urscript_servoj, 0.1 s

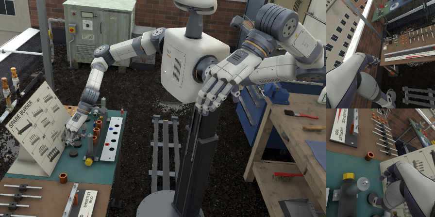R joints 56 43 -85 101 36 -48 44, 540 -117 959, 0 0 -100, 88 48 0, 28, tips 15 17 124, 15 76 125, 6 44 74, -10 40 66, -21 39 60. L joints 39 125 -14 94 125 -79 -5, 348 534 1495, 0 0 -100, -100 0 0, 96, tips 15 12 123, 21 -106 124, 4 -106 125, -13 -107 122, -28 -104 102. Torso joints 880. Base. Camera 799 984 1832, -47 -72 -52, -87 49 10
servoj([0.9794, 0.7477, -1.4888, 1.7700, 0.6281, -0.8310, 0.7728]) # right
rq_move(180) # right
set_thumb([0.015, 0.017, 0.124]) # right
set_index([0.015, 0.076, 0.125]) # right
set_middle([0.006, 0.044, 0.074]) # right
set_ring([-0.010, 0.040, 0.066]) # right
set_little([-0.021, 0.039, 0.060]) # right
servoj([0.6892, 2.1828, -0.2399, 1.6357, 2.1802, -1.3809, -0.0850]) # left
rq_move(0) # left
set_thumb([0.015, 0.012, 0.123]) # left
set_index([0.021, -0.106, 0.124]) # left
set_middle([0.004, -0.106, 0.125]) # left
set_ring([-0.013, -0.107, 0.122]) # left
set_little([-0.028, -0.104, 0.102]) # left
set_torso([0.880])
set_base([0.000, 0.000, 0.0000])

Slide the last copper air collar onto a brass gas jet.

servoj([1.0052, 0.6277, -1.5010, 1.6291, 0.6579, -0.8133, 0.7430]) # right
rq_move(179) # right
set_little([-0.021, 0.039, 0.059]) # right
servoj([0.6897, 2.1819, -0.2406, 1.6354, 2.1803, -1.3805, -0.0850]) # left
set_base([0.000, 0.000, 0.0003])
